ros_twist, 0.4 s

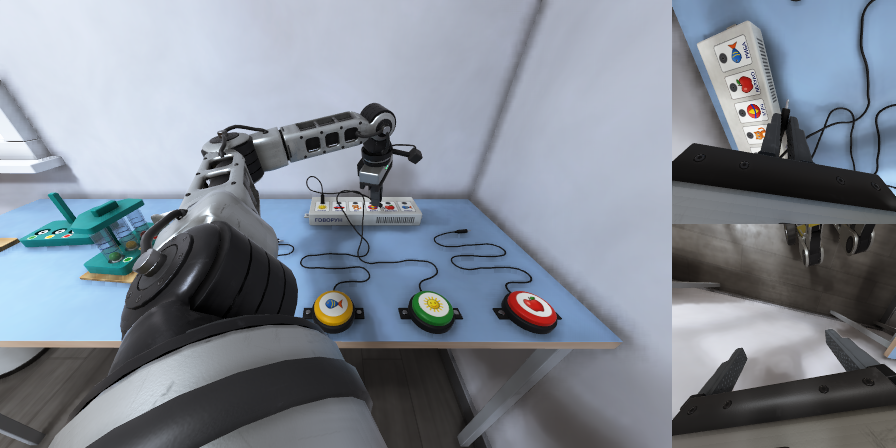R 341 -316 263, 0 0 -100, 0 100 0, 110. L 419 525 114, 22 15 -96, -77 -58 -26, 11. Base. Head 64 33. Camera 79 80 391, 37 75 -54, 90 -44 0

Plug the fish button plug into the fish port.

right_twist: {linear: {x: 0.000, y: 0.000, z: 0.000}, angular: {x: 0.00, y: 0.00, z: 0.00}}
right_gripper: {position: 0.110}
left_twist: {linear: {x: 0.127, y: -0.032, z: 0.021}, angular: {x: 0.55, y: 0.29, z: -0.39}}
left_gripper: {position: 0.000}
cmd_vel: {linear: {x: 0.000, y: 0.000}, angular: {z: 0.000}}
head: {pan: 0.00, tilt: 0.00}
